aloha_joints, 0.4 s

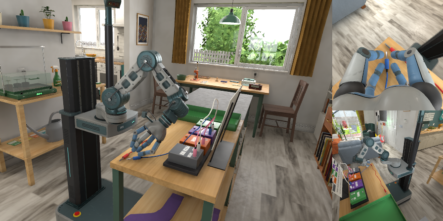R joints 33 -44 34 112 57 61 -125, 420 -223 53, -50 -50 -71, -16 85 -49, 32, tips 0 -26 158, 25 0 158, 0 26 157, -26 0 157. Torso joints 570. Base. Camera 899 -948 517, -41 86 -31, 89 45 6
[0.584, -0.762, 0.598, 1.957, 0.990, 1.066, -2.182, 0.20, 0.000, -0.026, 0.158, 0.025, 0.000, 0.158, 0.000, 0.026, 0.157, -0.026, 0.000, 0.157, 0.570, 0.000, 0.000, 0.000]

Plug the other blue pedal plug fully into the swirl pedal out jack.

[0.588, -0.767, 0.596, 1.967, 0.977, 1.055, -2.160, 0.20, 0.000, -0.027, 0.157, 0.026, 0.000, 0.157, 0.000, 0.026, 0.157, -0.026, 0.000, 0.157, 0.570, 0.000, 0.000, 0.000]
